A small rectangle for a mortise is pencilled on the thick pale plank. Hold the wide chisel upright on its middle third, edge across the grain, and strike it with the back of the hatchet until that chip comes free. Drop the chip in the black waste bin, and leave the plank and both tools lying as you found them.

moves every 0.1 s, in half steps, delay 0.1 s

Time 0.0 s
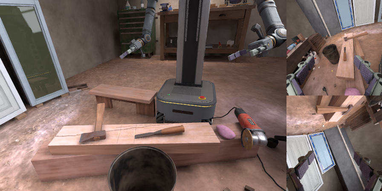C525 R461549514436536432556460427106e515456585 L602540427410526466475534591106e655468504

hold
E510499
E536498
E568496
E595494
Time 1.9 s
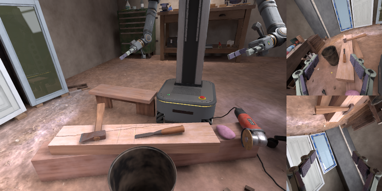C525 R462550504432539438549461422088e519461580 L600537426408524470479533592075e655468502

R520520363505526478468 L461442480504522512500
R526522361505528471500 L458436480504524512500
R529520361504528466500 L458434480506526511500
R532520364507528461500 L458432480506526511500
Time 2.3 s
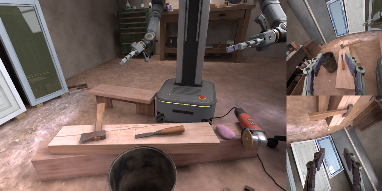C525 R465554481429549450531458415056e525470565 L593527422403519482488529595064e654468497

R533518368510528458500 L458430480506526511500
R535514374515524457500 L457430481506524511500
R538508382520520455500 L457428481505524509500
R543498388525512454500 L458428483503522507500
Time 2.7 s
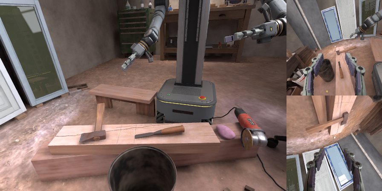C525 R470556460435567464508459409056e528475546 L586516419401514497500525597064e652469491

R547488393526506453500 L458430483503522507500
R551478397526500453500 L458430483503520507500
R555468402525496454500 L458428483503520507500
R557458408525490454500 L461428483503518507500
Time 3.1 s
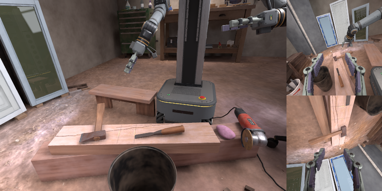C525 R477554443454586477497473404056e526476529 L579505416401510509511523597064e649469485

R558448412522488454500 L461428483503518507500
R562440417521486452500 L459428484503516507500
R565434422518484452500 L459428484502516506500
R569428426515484452500 L459428484502516506500
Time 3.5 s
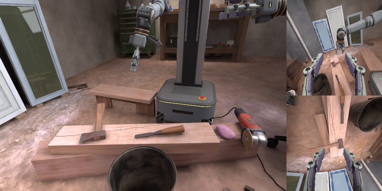C525 R487545429478597486498485401056e522473514 L573494413402506518519522596064e644470479

R571422432512484452500 L459428484505516506500
R574418435511486450500 L459428484505516506500
R576414439511486450500 L459430484505516506500
R579410444508488450500 L459430484505516506500
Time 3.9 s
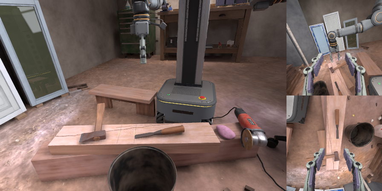C525 R499533418506599492504492400056e518468501 L566483410404502527527520594064e638469473

R579406449508488450500 L460430486507516505500
R582402455508490450500 L464436488505516503500
R578402460507490451500 L470442491504514502500
R566412467507492458500 L477456493503510500500
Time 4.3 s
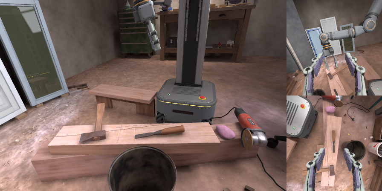C525 R513518409533594497509494401056e514461490 L560472407407499536535518592064e632467466

R549430478505494468500 L482466497503508500500
R528456487504496479500
hold
R503492500
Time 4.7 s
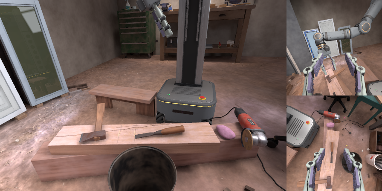C525 R519509406547588501512495401056e513457485 L558468406408498539538517591064e629466464

hold
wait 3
R501498504 L501496504
hold
hold
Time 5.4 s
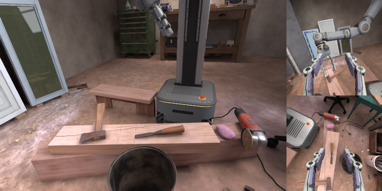C525 R519509406547588501511495401056e512457485 L558468406408498539538517591064e630466464

R500498503
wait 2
L498500501
R500504503 L500504503
R500510503e499512498 L500510503e497512497
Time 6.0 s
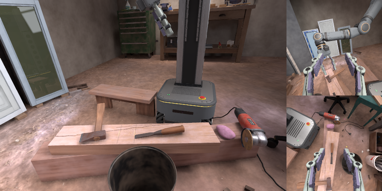C525 R519509406547588501511495401056e512457485 L558468407408498539538517591064e629466464

R500520503e499522498 L500520503e497522497
R500528503e499532498 L500528503e497534497
R500536503e499538498 L498536501e497540497
R500544503e497546497 L498544501e497546497
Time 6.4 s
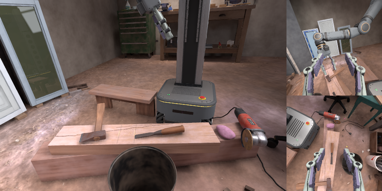C525 R519513406547588501511495401056e512461485 L558473407408498539538517591064e630471464

R500554503e497550497 L500552503e497552497
R498560501e497552497 L500560503e496554498
R500564500e497552497 L500564503e496554498
R500562500e497552497 L500564503e495554497
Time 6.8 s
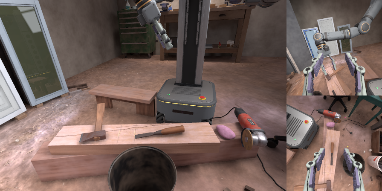C525 R519523406547588501511495401056e512470485 L558482407408498539538517591064e629480464

R501558502e499554498 L500558503e497554497
R500556503e499554498 L500556503e497554497
R500556503e499554498 L500554503e497554497
R500552503e499554498 L498552501e497554497
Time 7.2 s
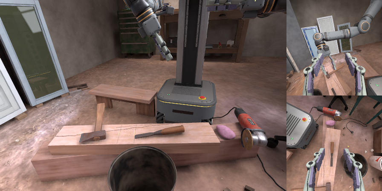C525 R519533406547588501511495401056e512479485 L558492407408498539538517591064e629489464

R500552503e499554498 L500552500e497554497
R500552503e499554498 L500552500e497554497
R500552503e499554498 L501552502e497554497
R501554502e499554498 L500554503e499554498
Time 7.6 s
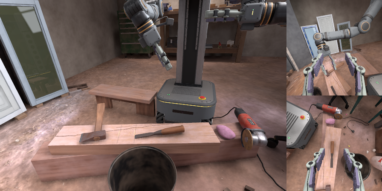C525 R519542406547588501511495401056e512488485 L558501407408498539538517591064e629498464

R501554502e499554498 L500554503e499556498
R501556502e497554497 L500556503e497556497
R498554501e497554497 L500554503e497556497
R498552501e497554497 L500554503e497556497
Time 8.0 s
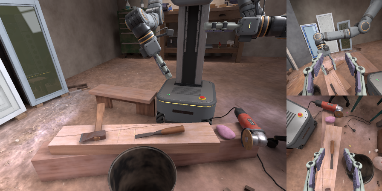C525 R519551406547588501511495401056e512497485 L558510407408498539538517591064e629507464

R498556501e499554498 L500556503e497556497
R500554503e499554498 L498554501e497556497
R501554502e499554498 L500554500e497554497
R501552502e499554498 L500552500e497554497
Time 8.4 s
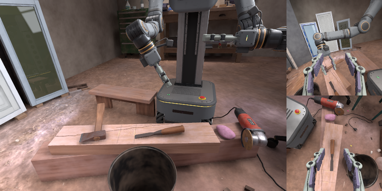C525 R519560406547588501511495401056e512506485 L558520407408498539538517591064e629516464

R501554502e499554498 L501554502e499554498
R498554501e499554498 L500554503e499556498
R498556501e499554498 L500556503e499556498
R498554501e499554498 L500554503e499556498
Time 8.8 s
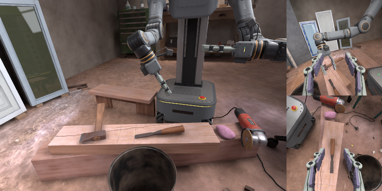C525 R519569406547588501511495401056e512515485 L558529407408498539538517591064e629525464

R501552502e499554498 L500552503e499556498
R501552502e499554498 L500552503e499556498
R501554502e499554498 L500554500e497556497
R500556503e499556498 L500556500e497556497
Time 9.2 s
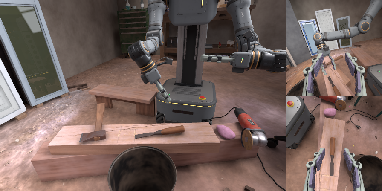C525 R519578406547588501511495401056e512524485 L558538407408498539538517591064e629534464

R498556501e499556498 L500554500e497556497
R498556501e499556498 L500556503e499556498
R498554501e499556498 L500554503e499556498
R501554502e499556498 L500554503e499556498
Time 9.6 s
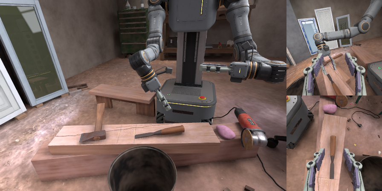C525 R519587406547588501511495401056e512534485 L558547407408498539538517591064e629544464

R501556502e499556498 L500556500e499556498
R501556502e499556498 L500556500e499556498
R500556500e499556498 L500556500e499556498
R498554501e499556498 L500554503e499556498
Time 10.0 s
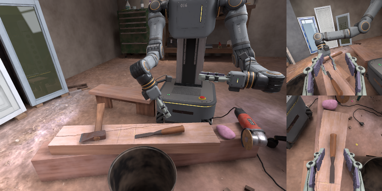C525 R519597406547588501511495401056e512543485 L558556407408498539538517591064e629553464

R498552501e499556498 L500552503e499556498
R500548503e500556500 L500548503e500556500
R501542502e500556500 L500542500e502554499
R501534502e502544499 L500534500e500544497
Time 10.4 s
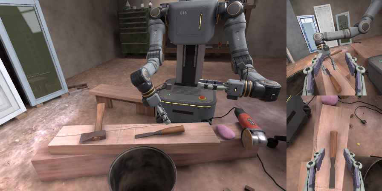C525 R519605407547588501511495401056e512552485 L558565407408498539538517591064e629562464

R500524500e499532498 L500524500e499532498
R500516500e499516498 L500516503
L500508503
hold
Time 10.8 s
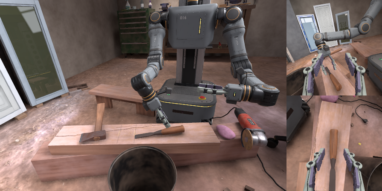C525 R519608406547588501511495401056e512557485 L558568407408498539538517591064e629566464

hold
hold
R498514501500500500496
R497532503
R497550503
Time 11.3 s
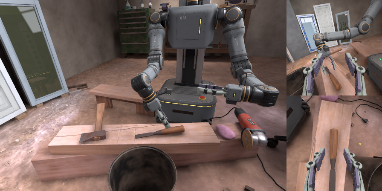C525 R519610406547588501511495401054e512556485 L558568407408498539538517591064e629566464

R498558504
R503554503
R507544502
R511534501
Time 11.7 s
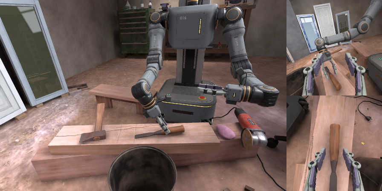C525 R519619407547588502511496401052e511556484 L558568407408498539538517591064e629566464

R513526500
R510518502498500501500
hold
R501502502
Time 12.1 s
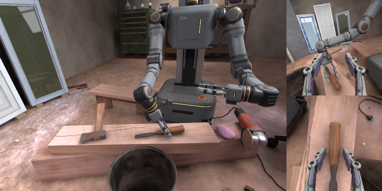C525 R521623407547588501512495401052e512556484 L558568407408498539538517591064e629566464

R500498500498500501460
R500498500500500500460
R500498500499500498460
R500500500499500498460
